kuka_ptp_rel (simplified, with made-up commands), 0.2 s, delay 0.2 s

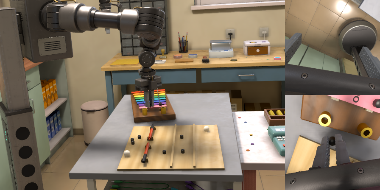R joints 85 52 -113 119 -68 -15 -122, 404 -341 887, 0 0 -100, 99 11 0, 12. L joints 129 38 -124 109 -73 26 136, 498 308 1155, 0 0 -100, -34 -94 0, 110. Torso joints 811. Base. Camera -385 -1871 1413, 43 86 -27, 89 -46 -7

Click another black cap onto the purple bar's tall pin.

R: PTP_REL {A1 0.15, A2 -5.17, A3 1.13, A4 -5.72, A5 -0.47, A6 2.49, A7 -0.03}
R: GRIP(0.0)
L: PTP_REL {A1 -0.04, A2 -0.05, A3 -0.02, A4 -0.12, A5 0.00, A6 0.02, A7 -0.07}
